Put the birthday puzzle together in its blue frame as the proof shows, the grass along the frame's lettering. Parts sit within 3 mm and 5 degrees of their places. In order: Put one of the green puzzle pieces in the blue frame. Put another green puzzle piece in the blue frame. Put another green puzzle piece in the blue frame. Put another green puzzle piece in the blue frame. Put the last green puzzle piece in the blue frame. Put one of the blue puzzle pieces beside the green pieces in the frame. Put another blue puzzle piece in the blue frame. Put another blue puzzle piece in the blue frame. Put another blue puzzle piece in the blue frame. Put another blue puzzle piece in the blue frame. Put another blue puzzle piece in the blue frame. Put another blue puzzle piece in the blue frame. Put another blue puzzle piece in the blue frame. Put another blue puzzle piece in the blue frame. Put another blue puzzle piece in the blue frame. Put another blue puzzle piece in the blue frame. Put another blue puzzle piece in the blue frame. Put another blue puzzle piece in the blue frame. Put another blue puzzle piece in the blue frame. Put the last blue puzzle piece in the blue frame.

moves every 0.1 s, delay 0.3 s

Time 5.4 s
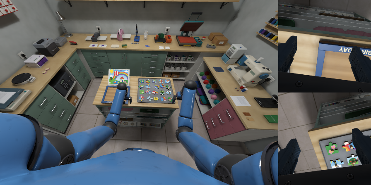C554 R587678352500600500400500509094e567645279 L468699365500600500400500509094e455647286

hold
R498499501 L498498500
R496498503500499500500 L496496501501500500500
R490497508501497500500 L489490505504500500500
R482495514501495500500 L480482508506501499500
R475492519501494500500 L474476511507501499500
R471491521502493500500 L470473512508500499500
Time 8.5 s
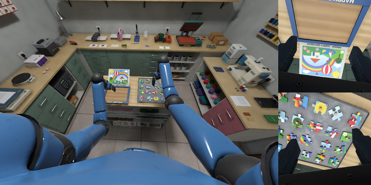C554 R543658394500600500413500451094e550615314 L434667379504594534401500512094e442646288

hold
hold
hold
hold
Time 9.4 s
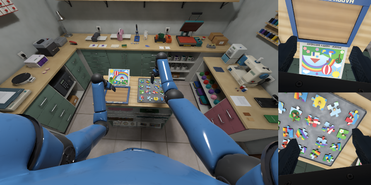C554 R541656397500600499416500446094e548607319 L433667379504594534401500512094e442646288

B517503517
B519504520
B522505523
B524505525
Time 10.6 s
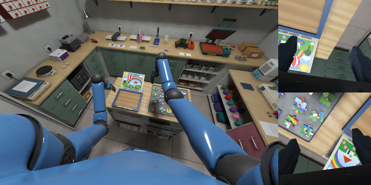C554 R540656397500600499416500446094e548607319 L433667379504594534401500512094e442646288

B530506532
B529506531
B528506529
B527506527
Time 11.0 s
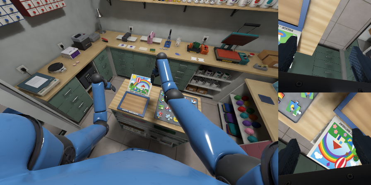C554 R541656397500600499416500446094e548607318 L433667379504594534401500512094e442646287

L500499499 B525505526
B523505524
B521504521
B519504519
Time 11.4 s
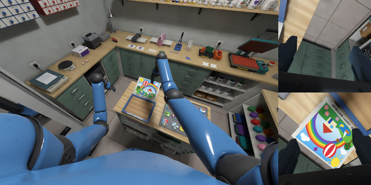C554 R540656397500600499416500446094e548607319 L433667379504594534401500512094e442646288

B515503516
B512502512
B509501509
B506501507
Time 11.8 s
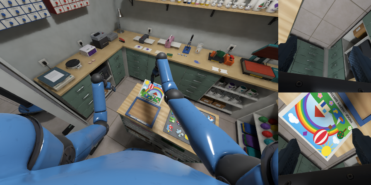C554 R541656397500600499416500446094e548607318 L434667379504594534401500512094e442646287

hold
hold
hold
hold
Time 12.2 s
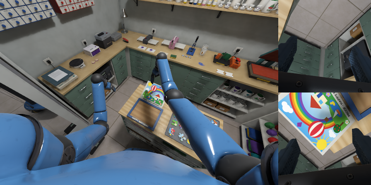C554 R541656397500600499416500446094e548607318 L433667379504594534401500512094e442646287

hold
hold
hold
R500503500 L500503500
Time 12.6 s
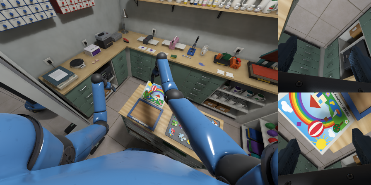C554 R540655397500600499416500446094e548607319 L433667379504594534401500512094e442646288

R500509499e500509500 L500509499e500509500
R500517499e500518500 L500517499e500518500
R500523500e500522500 L500523500e500522499
R500523501e500521500 L500524501e500521499
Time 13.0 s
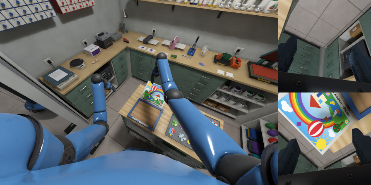C554 R541656397500600499416500446094e548607318 L433667379504594534401500512094e442646287

R500523500e500521500 L500523500e500521499
R500521500e500521500 L500520500e500520500
R500519499e500520500 L500518499e500520500
R500516499e500519500 L500516499e500519501
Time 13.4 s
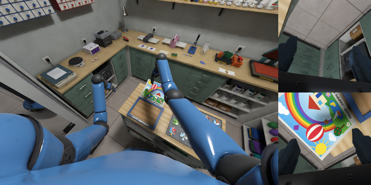C554 R540657397500600499416500446094e548607319 L433668379504594534401500512094e442646287

R500512499e500518501 L500512499e500518503
hold
hold
R500499500
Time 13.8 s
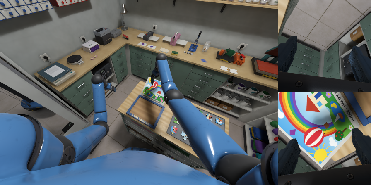C554 R541657397500600499416500446094e548607318 L433668379504594534401500512094e442646287

hold
hold
R503502495500500500460 L500500500
R508506489500499500460
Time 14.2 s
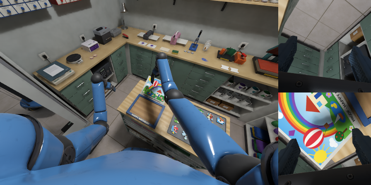C554 R540656397500600499416500446094e548607318 L433667379504594534401500512094e442646288

R518514476500498500460
R527520463500497500500
R534525453500497500460
R537527448500497500460
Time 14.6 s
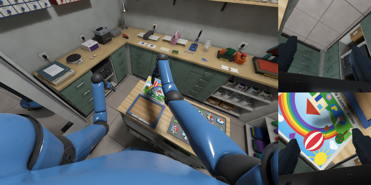C554 R542657395500600500416500445094e549610316 L433667379504594534401500512094e442646288

R538528447500497500469
R537529447499496500500
R537529448499496500500
R537529448499496500500
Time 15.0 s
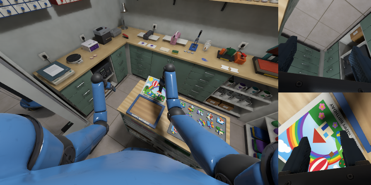C554 R556667376500600500419500442046e556632299 L433667379504594534401500512094e442646288

R538529447499496500500
R537530447500497500500
R534531452500497500500
R529530459500497499500
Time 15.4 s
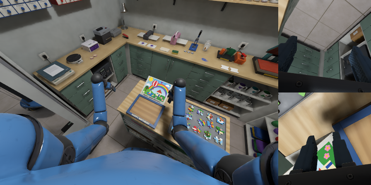C554 R572680353500600500422500437030e561646278 L433667379504594534401500512094e442646288

R520522472
R510513485499499499500
R504506495
hold
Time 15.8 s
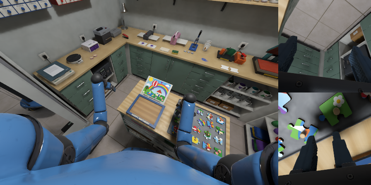C554 R587693333499600501425500433030e562653259 L433667379504594534401500512094e442646288

R500500500500500500500
hold
hold
R499500497
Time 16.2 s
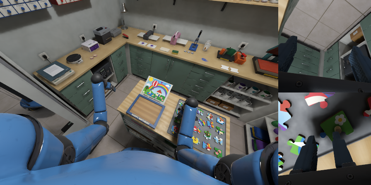C554 R590697328500600500426500433030e562653255 L433667379504594534401500512094e442646288

R497500494
R494500489
R492499486500499500500
R493499488
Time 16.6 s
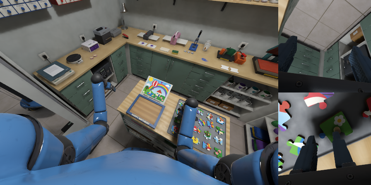C554 R589697328500600500426500433030e562653255 L433667379504594534401500512094e442646288

R496500493
R498501497
R499500499
hold
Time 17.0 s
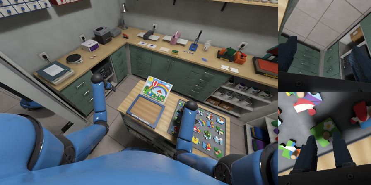C554 R587696323500600500427500432030e560654250 L433667379504594534401500512094e442646288

hold
R500506500
R500511500
R500512500
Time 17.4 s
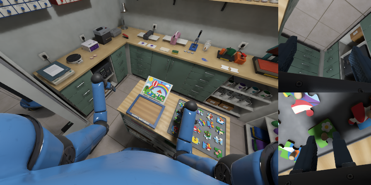C554 R586697322500600500427500432030e559654249 L433667379504594534401500512094e442646288

R500510500
R500506500
hold
hold
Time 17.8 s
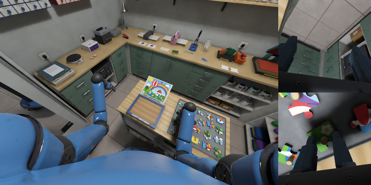C554 R586701322500600500427500432030e559654248 L433667379504594534401500512094e442646288

R500499500501500500470
hold
R500500499500500500500
hold
R500500500
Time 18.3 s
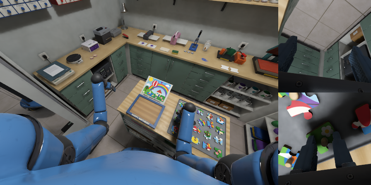C554 R586702322500600500427500432030e559654248 L433667379504594534401500512094e442646288

hold
R500499500
R500494500
R499488500
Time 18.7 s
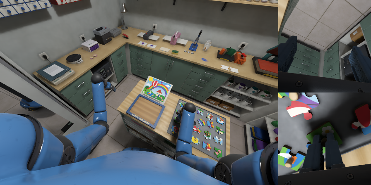C554 R586702322500600500427500432010e559654248 L433667379504594534401500512094e442646288

R495481501500503500500
R487478504500507500500
R471480509500514500500
R456485514500522500500
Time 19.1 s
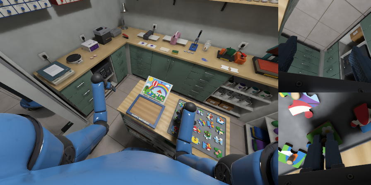C554 R586699322500600500427500432010e559654248 L433667379504594534401500512094e442646288

R445492517500527501500
R440498518500530501500
R438500518500532501500
R437500519500532501500
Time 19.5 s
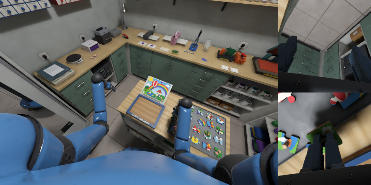C554 R574691326501600501414501449010e558654251 L433667379504594534401500512094e442646288

R437500519500531501500
R438500519500531501500
R438500519500532501500
R437500519500532501500
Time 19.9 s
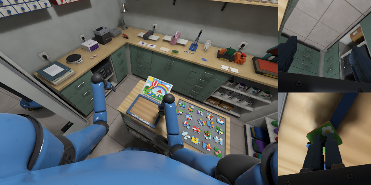C554 R547690334501600500400501494010e554653257 L433667379504594534401500512094e442646288

R437500519501531501500
R438500519501531501500
R443501517500529501500
R450503515500525500500
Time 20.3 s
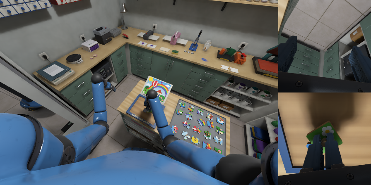C554 R520690342501600499409501540010e545649269 L433667379504594534401500512094e442646288

R466508510501517500500
R482511506501509501500
R494510502500504501500
R499507500
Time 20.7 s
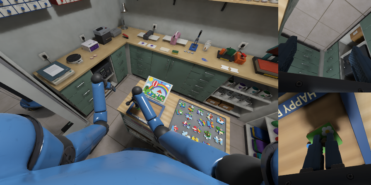C554 R495691350501600499434501575010e533641281 L433667379504594534401500512094e442646288

R501504500
hold
hold
hold
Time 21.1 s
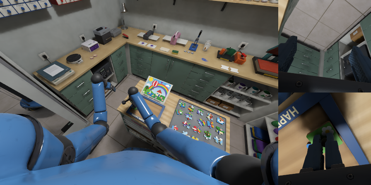C554 R490695351500600499440501580010e530639282 L433667379504594534401500512094e442646288

R498500497
R496500493
R493500488
R491500484
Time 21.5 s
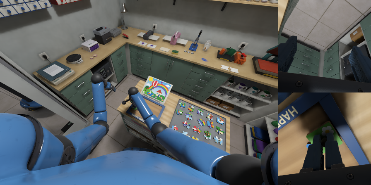C554 R490696351500600500440501580010e530639282 L433667379504594534401500512094e442646288

R493500486500499500500
R495500491
hold
hold
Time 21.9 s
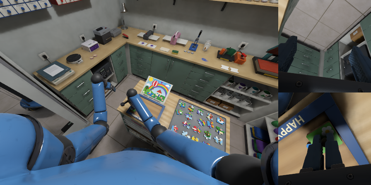C554 R487696347500600500440500580010e530641279 L433667379504594534401500512094e442646288

hold
R500501500
R500503500
R500504499
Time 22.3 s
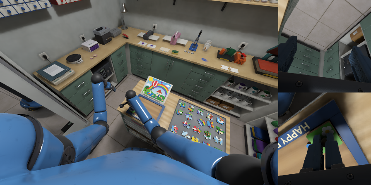C554 R486696344500600500439500580010e530642278 L433667379504594534401500512094e442646288

R500505500
R500506500
R500506500
hold
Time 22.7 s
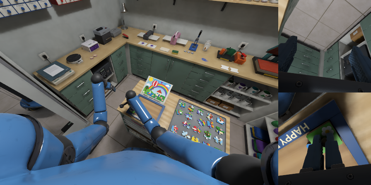C554 R486697344500600500439501580010e530642278 L433667379504594534401500512094e442646288

hold
R500501500500501500520
hold
hold
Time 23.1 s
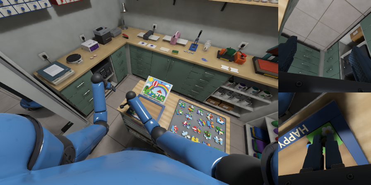C554 R486699345500600500439500580010e530642278 L433667379504594534401500512094e442646288

hold
hold
R500496499
R501492499
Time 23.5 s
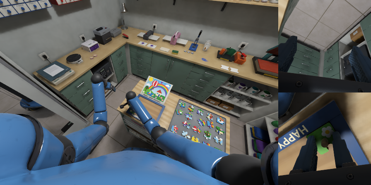C554 R486699345500600500440501580030e530642278 L433667379504594534401500512094e442646288

R506489500500499500500
R513488500
R529489499500498500500
R544491499500497500500
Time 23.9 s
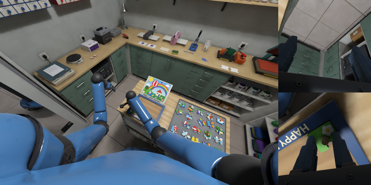C554 R487697344500600500440500580030e530642278 L433667379504594534401500512094e442646288

R555495498500496500500
R560499498500496500500
R562500498500496500500
R561500498500496499500
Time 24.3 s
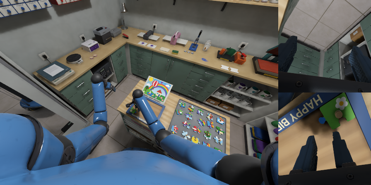C554 R501693344500600500437500578030e536645275 L434667379504594534401500512094e443646288

R561500498500496499500
R561500499500495499500
R562500499500495499500
R562501499500496499500
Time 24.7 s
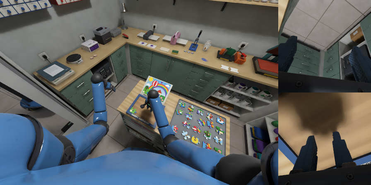C554 R528693343500600500432500573030e547650268 L433667379504594534401500512094e442646288

R562500499500496499500
R561500498500496499500
R561502498500496500500
R561503499499496500500
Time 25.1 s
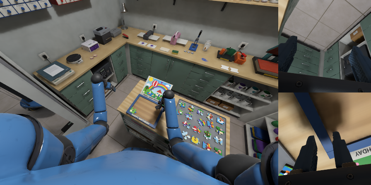C554 R556693343500600500427500569030e555651265 L433667379504594534401500512094e442646288

R557505499500496499500
R549507500500496499500
R533507500
R518505500500499499500
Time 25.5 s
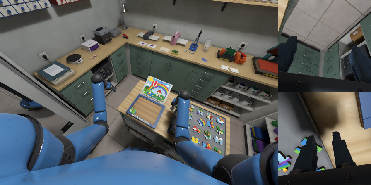C554 R582694342499600500423499564030e562651266 L433667379504594534401500512094e442646288

R507503500
hold
hold
hold
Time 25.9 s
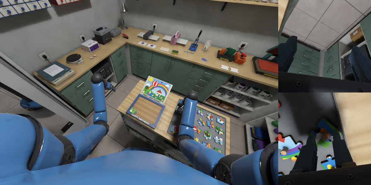C554 R594697342499600500421500561030e567649268 L433667379504594534401500512094e442646288

R500505500
R500511500
R500512500
R499510500
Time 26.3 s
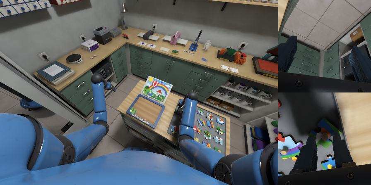C554 R595697342500600500421500561030e567649268 L433667379504594534401500512094e442646288

R499505500
R500502500
hold
hold
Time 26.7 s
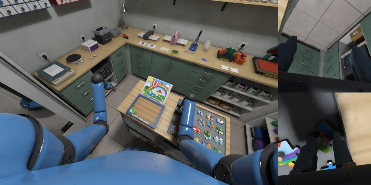C554 R594702342500600500421500561030e567650267 L433667379504594534401500512094e442646288

R500499500500500500470
hold
hold
hold
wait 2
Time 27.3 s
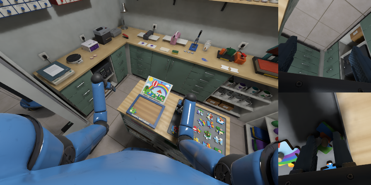C554 R595702342500600500421500561030e567650267 L433667379504594534401500512094e442646288

R500499500
R500494500
R499488500
R495481499500498500500
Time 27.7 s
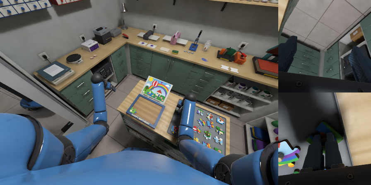C554 R595702342500600500421500561010e567650267 L433667379504594534401500512094e442646288

R487477499500496500500
R470480499500491500500
R455485498500487500500
R444492498500483500500
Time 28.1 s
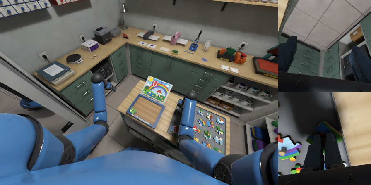C554 R593695342500600500420500560010e566650268 L433667379504594534401500512094e442646288

R438498498500481500500
R437500498500481500500
R437500497500481501500
R438500497500481501500
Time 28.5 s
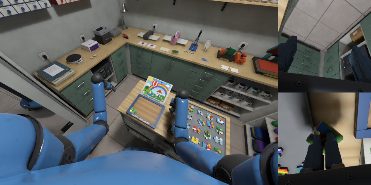C554 R572690341501600500409501541010e561651265 L433667379504594534401500512094e442646288

R438500497500481501500
R437500498500481501500
R436500498500481501500
R436500498499481501500
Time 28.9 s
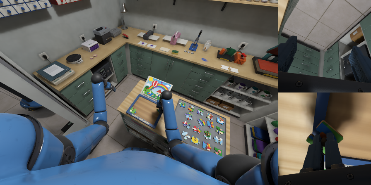C554 R544690340501600501401501513010e554652263 L433667379504594534401500512094e442646288

R438500498499481501500
R442501499500483501500
R450504499501485501500
R466508499500490501500
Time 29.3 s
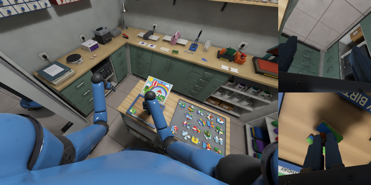C554 R517690339501600500401501484010e546650266 L433667379504594534401500512094e442646288

R482511500500495500500
R493510500
R499507500500499501500
R501504500
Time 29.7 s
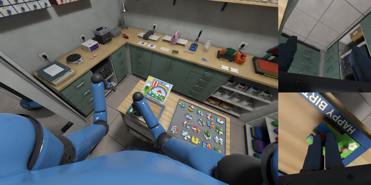C554 R498693338500600500406500466010e538648270 L434667379504594534401500512094e443646288

hold
hold
hold
R499501500
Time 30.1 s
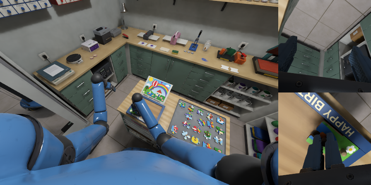C554 R497696338500600500407500464010e537647270 L433667379504594534401500512094e442646288

R499503500
R500504500
R501505499
R500506499
R500506500
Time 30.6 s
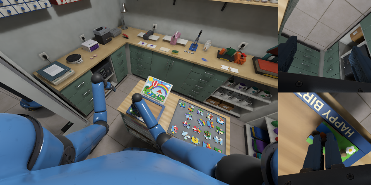C554 R497697338500600500407500464010e537647270 L433667379504594534401500512094e442646288

hold
hold
R500501500500500500520
hold
